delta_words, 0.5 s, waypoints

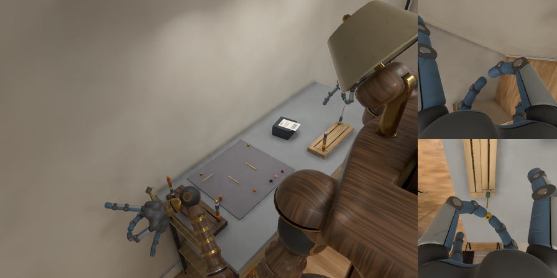R 708 980 1453, 0 100 0, 4 0 100, 12, tips 0 -15 162, 116 0 177, 1 16 162, -116 0 177. L -410 957 637, -89 36 -26, -16 28 95, 12, tips 0 16 163, 144 0 159, 0 -16 163, -143 0 160. Base. Camera 2023, -6 63 77, 100 10 0

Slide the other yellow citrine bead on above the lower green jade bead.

R down 25 tipaway 0 close 12t500504497i500500500m499494495r500500500 L right 0 cw 1t500500500i502500499m500500499r496500496 B500500500
